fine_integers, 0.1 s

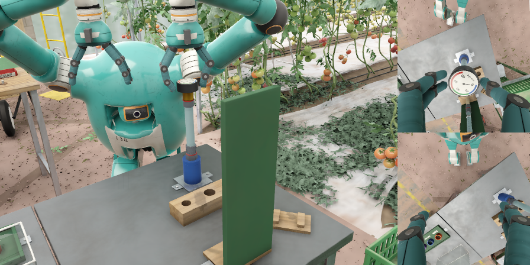R 372 -15 291, 0 0 -100, 0 100 0, 126, tips 0 -75 146, 12 74 147, -12 74 147. L 426 214 287, -1 -1 -100, -19 98 -1, 60, tips 0 39 145, 12 -38 147, -12 -38 146. Base. Camera 1272 258 542, -91 -2 -42, -1 100 -4
37155,-1546,29068,-13,-31410,-11,12610,0,-7488,14559,1151,7362,14675,-1152,7362,14675,42583,21411,28707,3069,-31198,104,6039,0,3923,14547,1152,-3839,14668,-1151,-3813,14642,0,0,0

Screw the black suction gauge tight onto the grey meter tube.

37156,-1548,29066,-14,-31409,-12,12610,0,-7487,14559,1152,7360,14675,-1151,7360,14675,42604,21426,28678,2933,-31211,104,5565,0,3523,14547,1151,-3439,14668,-1151,-3413,14642,-1,-12,-2
